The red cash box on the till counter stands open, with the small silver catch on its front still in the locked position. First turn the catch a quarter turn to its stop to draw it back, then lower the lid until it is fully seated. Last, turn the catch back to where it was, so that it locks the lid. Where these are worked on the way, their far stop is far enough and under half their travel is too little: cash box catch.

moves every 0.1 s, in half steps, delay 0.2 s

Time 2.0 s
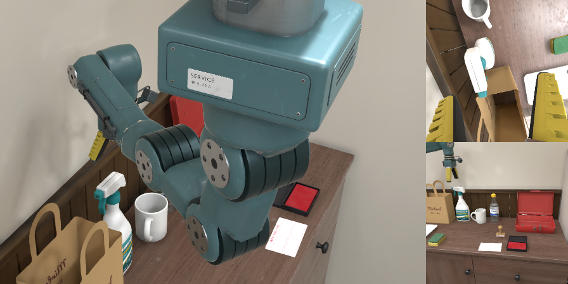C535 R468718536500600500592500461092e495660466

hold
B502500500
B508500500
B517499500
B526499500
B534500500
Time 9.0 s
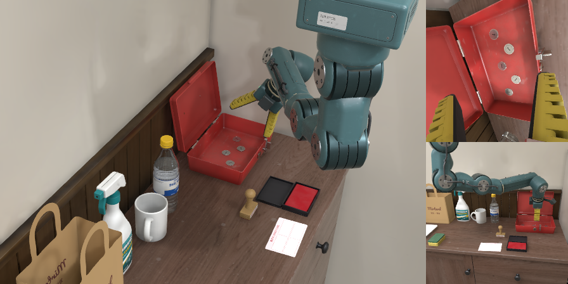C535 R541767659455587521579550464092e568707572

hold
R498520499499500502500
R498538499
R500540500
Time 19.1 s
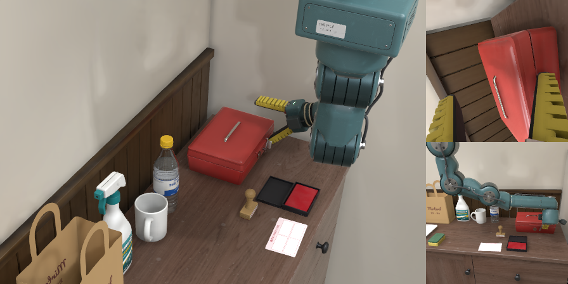C535 R551772668418542538539591482092e581716579

R494502488
R492502487
hold
hold
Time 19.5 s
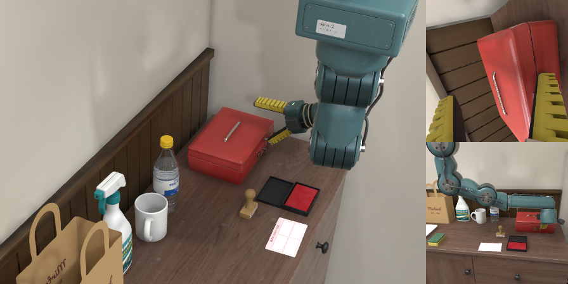C535 R551772666418543538539590483092e580717576

hold
R504498498
R514490501
R530468500
R540446497
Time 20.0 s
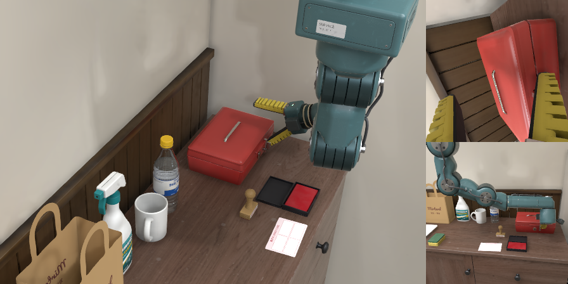C535 R551771665418543538539590483092e580717575

R540426490
R536418485
R528434489
R518460493
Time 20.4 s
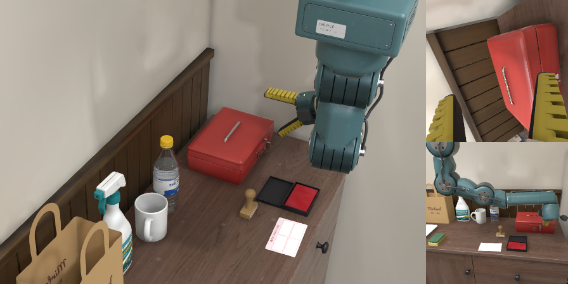C535 R557763665418542538539591482092e582715573

R507482498
hold
R500500500
hold
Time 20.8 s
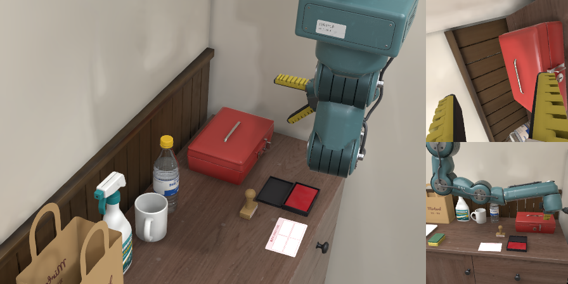C535 R562751663418543538539591482092e583713570

hold
hold
hold
hold
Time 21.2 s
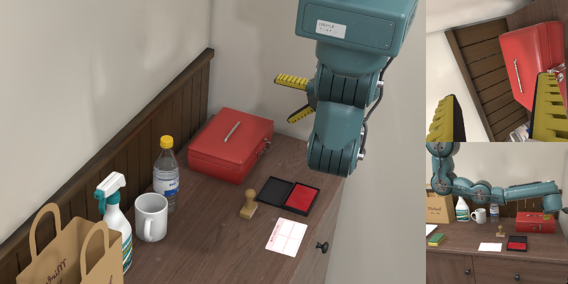C535 R562751663418542538538591482092e583713570

hold
hold
hold
hold
